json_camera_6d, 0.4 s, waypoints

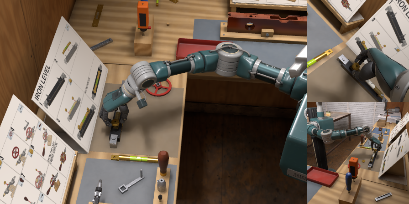R -131 67 1790, 1 67 74, -99 12 -9, 28, tips 16 26 125, 24 70 125, 5 69 126, -9 40 61, -21 39 55. Base. Camera 1426, -1 -68 -74
{"arm": {"position": [-0.131, 0.067, 1.790], "rotation": [0.149, 0.729, -0.668, -0.989, 0.118, -0.091], "gripper": 0.028, "thumb": [0.016, 0.026, 0.125], "index": [0.024, 0.070, 0.125], "middle": [0.005, 0.069, 0.126], "ring": [-0.009, 0.040, 0.061], "little": [-0.021, 0.039, 0.055]}, "base": [0.000, 0.000, 0.000]}

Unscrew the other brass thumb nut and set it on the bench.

{"arm": {"position": [-0.132, 0.068, 1.790], "rotation": [-0.570, 0.609, -0.552, -0.821, -0.412, 0.394], "gripper": 0.009, "thumb": [0.016, 0.028, 0.125], "index": [0.023, 0.063, 0.125], "middle": [0.006, 0.069, 0.126], "ring": [-0.010, 0.040, 0.066], "little": [-0.021, 0.039, 0.060]}, "base": [0.000, 0.000, 0.000]}
